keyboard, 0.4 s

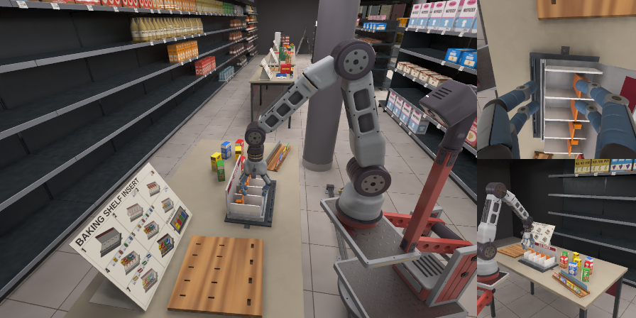R 45 611 819, -2 100 -1, -99 -2 11, 59, tips 19 -37 147, 18 38 147, -18 38 147, -18 -37 147. Base. Camera 747, -2 49 87, 100 4 0

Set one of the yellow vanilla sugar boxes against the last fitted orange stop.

> x1 index 0 -1 0 middle 0 0 -1 B -11 -27 1.0
